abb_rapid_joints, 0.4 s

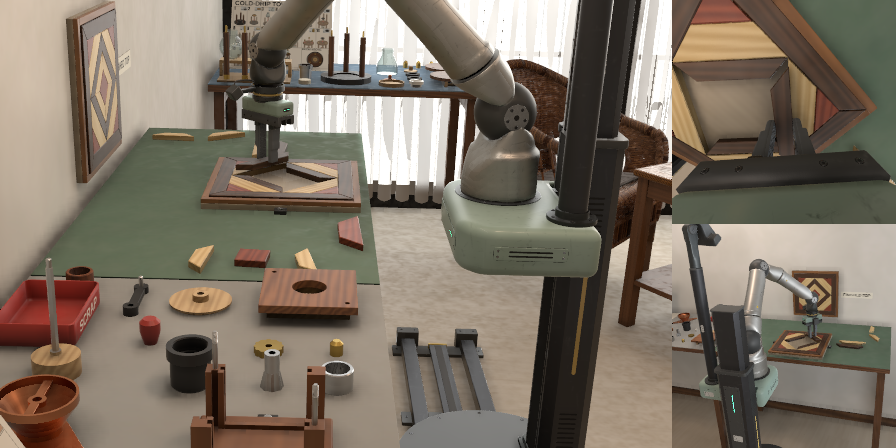R joints -13 39 -47 107 36 50 81, 501 -185 55, 0 0 -100, 74 -67 0, 24. Torso joints 452. Base. Camera 370 1724 569, -1 -94 -33, -100 0 3
MoveAbsJ [-13.3,38.6,-46.6,106.8,35.9,50.4,81.2], vmax, fine, tool0;
g_MoveTo 24.4;
Set_torso [451.9];
Set_base [0.0,0.0,0.0];

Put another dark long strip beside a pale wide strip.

MoveAbsJ [-14.9,38.7,-46.6,106.9,37.0,50.3,84.6], vmax, fine, tool0;
g_MoveTo 0.4;
Set_base [0.0,0.1,0.0];
